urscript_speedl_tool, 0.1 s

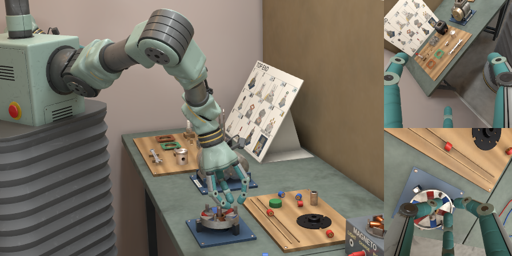R 74 583 1381, 28 96 -9, 21 -15 -97, 25, tips 0 -20 147, 17 10 147, -17 10 146. L -411 361 2030, 73 66 -16, -21 0 -98, 142, tips 0 82 147, 71 -41 147, -71 -41 147. Base. Camera 669, -1 28 96, 100 4 0

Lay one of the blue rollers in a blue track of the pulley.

speedl(in_tool([0.009, 0.034, -0.022, -0.11, -0.07, 0.41]), a=5) # right
rq_move(211) # right
set_thumb([0.000, 0.000, 0.000]) # right
set_index([0.000, 0.000, 0.000]) # right
set_middle([0.000, 0.000, 0.000]) # right
speedl(in_tool([0.000, 0.000, 0.000, 0.00, 0.00, 0.00]), a=5) # left
rq_move(0) # left
set_thumb([0.000, 0.000, 0.000]) # left
set_index([0.000, 0.000, 0.000]) # left
set_middle([0.000, 0.000, 0.000]) # left
set_base([0.000, 0.000, 0.00])
